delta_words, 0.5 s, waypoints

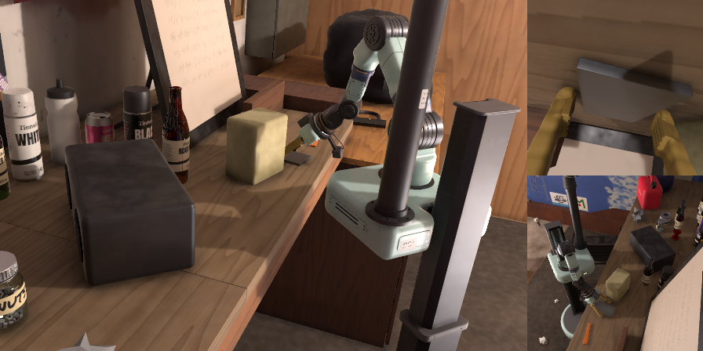R 95 499 1260, -61 71 36, -50 0 -86, 81. Camera 517, 3 42 91, 100 -7 0

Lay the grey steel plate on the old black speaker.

R left 1 down 2 tipaway 0 close 24
